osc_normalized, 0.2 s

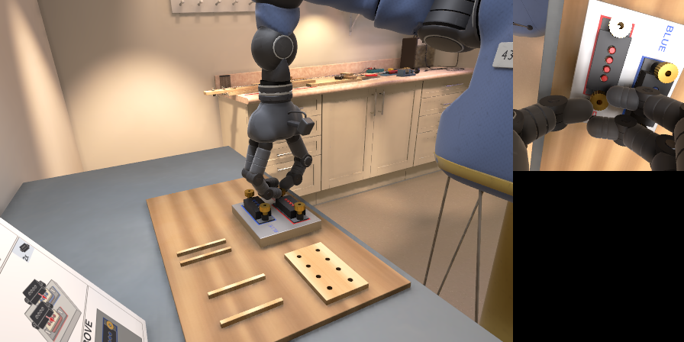R 527 -198 55, 1 -1 -100, 97 25 1, 3, tips 0 -17 159, 15 17 162, -15 0 155. Camera 749 333 319, -30 -89 -36, -94 34 -6

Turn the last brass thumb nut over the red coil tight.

[0.007, 0.001, 0.012, 0.001, 0.003, 0.192, 0.88, 0.000, -0.018, -0.004, 0.000, 0.017, -0.003, 0.000, 0.023, -0.001]
